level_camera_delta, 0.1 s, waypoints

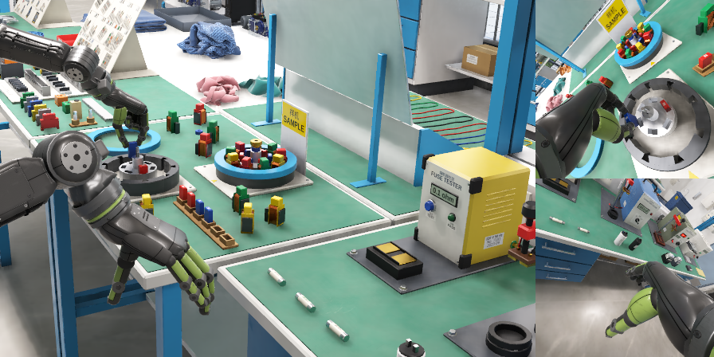R -124 541 903, 1 100 1, 100 -1 3, 96, tips 15 -12 123, 21 106 124, 4 106 125, -13 107 122, -28 104 102. L -298 640 1766, 1 100 2, -88 2 -47, 7, tips 16 -31 124, 15 -62 125, 7 -44 63, -10 -42 56, -22 -41 51. Base. Camera 733, 1 38 93, 100 -3 0

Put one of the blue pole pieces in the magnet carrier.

R500500500500499500500 L500500499500501500493t501489497i501510497m500500500r500501500l500500501
